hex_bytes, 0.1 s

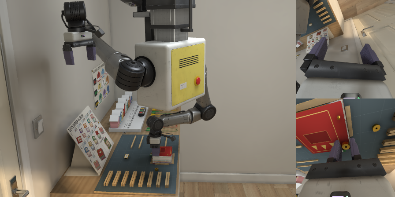R 17 784 1662, 1 100 0, -13 0 -99, 26. L -258 184 1221, 3 100 -1, -62 1 -78, 94. Base. Camera 855, -1 27 96, 100 3 0

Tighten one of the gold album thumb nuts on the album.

8027FD7FA80D7FC535B94800800800800800800000800800800
